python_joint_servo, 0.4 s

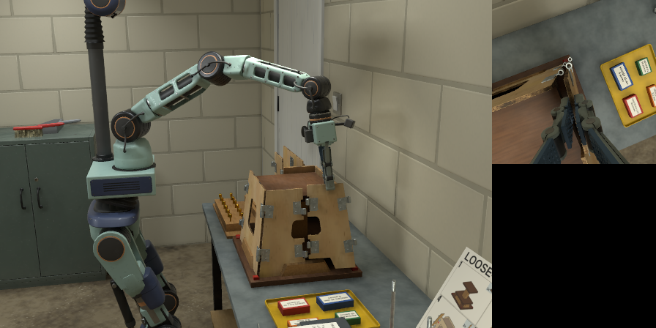R joints 22 54 -28 53 21 68 -38, 603 -399 290, 11 -14 -98, -10 -99 12, 5. Torso joints 406. Base. Camera 118 -1864 742, 16 96 -25, 99 -17 -2
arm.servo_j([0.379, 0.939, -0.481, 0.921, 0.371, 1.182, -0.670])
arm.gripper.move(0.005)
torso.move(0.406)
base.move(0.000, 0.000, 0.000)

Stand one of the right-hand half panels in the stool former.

arm.servo_j([0.362, 0.903, -0.461, 1.004, 0.354, 1.144, -0.751])
arm.gripper.move(0.000)
